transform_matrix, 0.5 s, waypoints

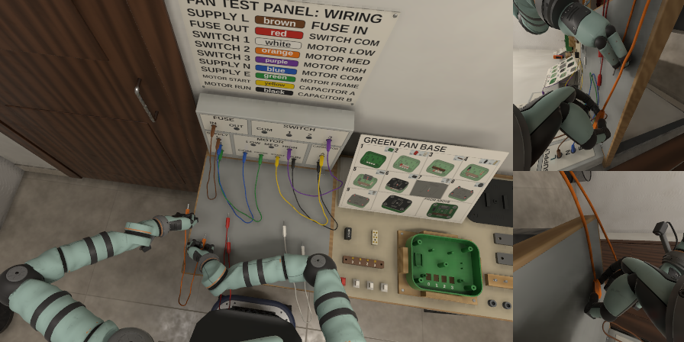R 374 194 2, 65 -7 -76, 10 99 0, 11, tips 14 23 90, 14 56 92, 5 36 62. L 452 254 51, 64 3 -77, -4 100 0, 2, tips 15 -28 90, 16 -47 91, 6 -38 52. Base. Camera 223 -11 1146, 35 5 -93, 14 -99 0
right matrix: -0.756 0.101 0.646 0.374 0.076 0.995 -0.067 0.194 -0.650 -0.001 -0.760 0.002; gripper: 0.011; thumb: 0.014 0.023 0.090; index: 0.014 0.056 0.092; middle: 0.005 0.036 0.062
left matrix: -0.766 -0.037 0.641 0.452 -0.028 0.999 0.025 0.254 -0.642 0.001 -0.767 0.051; gripper: 0.002; thumb: 0.015 -0.028 0.090; index: 0.016 -0.047 0.091; middle: 0.006 -0.038 0.052
base: 0.000 0.000 0.000

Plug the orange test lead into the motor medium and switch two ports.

right matrix: -0.757 0.100 0.645 0.374 0.075 0.995 -0.067 0.194 -0.649 -0.002 -0.761 -0.001; gripper: 0.003; thumb: 0.015 0.028 0.090; index: 0.015 0.051 0.092
left matrix: -0.766 -0.037 0.642 0.452 -0.028 0.999 0.025 0.254 -0.642 0.001 -0.767 0.051; gripper: 0.000; thumb: 0.016 -0.036 0.087; index: 0.016 -0.040 0.086; middle: 0.005 -0.038 0.052
